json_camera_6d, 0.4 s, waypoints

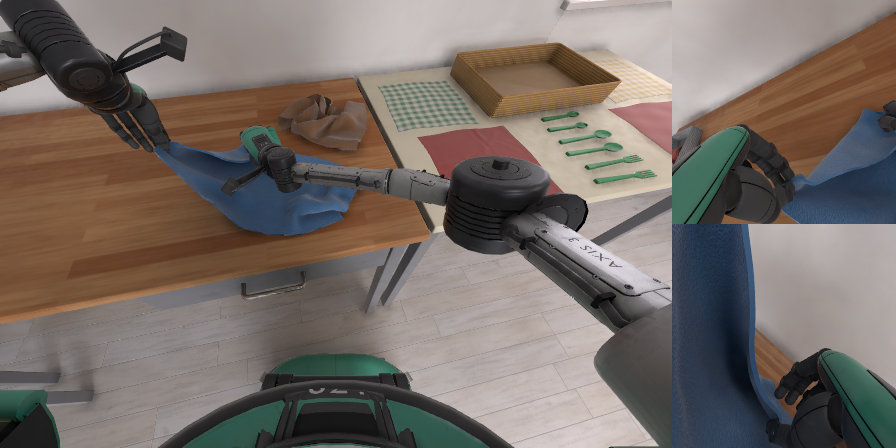R -207 -175 629, -28 5 96, -44 -89 -8, 23, tips 15 28 124, 21 66 125, 4 67 125, -13 64 122, -28 67 110. L -320 -151 458, -1 54 84, 57 70 -44, 0, tips 14 -43 122, 19 -59 125, 4 -58 125, -13 -52 122, -28 -54 109. Base. Head 0 49. Camera 1267, 0 -55 -84
{"right": {"position": [-0.207, -0.175, 0.629], "rotation": [-0.852, 0.445, -0.275, -0.441, -0.894, -0.081], "gripper": 0.023, "thumb": [0.015, 0.028, 0.124], "index": [0.021, 0.066, 0.125], "middle": [0.004, 0.067, 0.125], "ring": [-0.013, 0.064, 0.122], "little": [-0.028, 0.067, 0.110]}, "left": {"position": [-0.320, -0.151, 0.458], "rotation": [0.823, -0.476, 0.310, 0.568, 0.695, -0.440], "gripper": 0.000, "thumb": [0.014, -0.043, 0.122], "index": [0.019, -0.059, 0.125], "middle": [0.004, -0.058, 0.125], "ring": [-0.013, -0.052, 0.122], "little": [-0.028, -0.054, 0.109]}, "base": [0.000, 0.000, 0.000], "head": [-0.001, 0.850]}

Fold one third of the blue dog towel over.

{"right": {"position": [-0.207, -0.175, 0.628], "rotation": [-0.852, 0.443, -0.279, -0.441, -0.895, -0.073], "gripper": 0.012, "thumb": [0.015, 0.034, 0.124], "index": [0.021, 0.059, 0.125], "middle": [0.004, 0.061, 0.125], "ring": [-0.013, 0.057, 0.122], "little": [-0.028, 0.058, 0.110]}, "left": {"position": [-0.320, -0.151, 0.458], "rotation": [0.823, -0.477, 0.310, 0.569, 0.695, -0.440], "gripper": 0.000, "thumb": [0.019, -0.068, 0.109], "index": [0.020, -0.040, 0.117], "middle": [0.004, -0.049, 0.121], "ring": [-0.013, -0.052, 0.122], "little": [-0.028, -0.054, 0.109]}, "base": [0.000, 0.000, 0.000], "head": [-0.003, 0.848]}
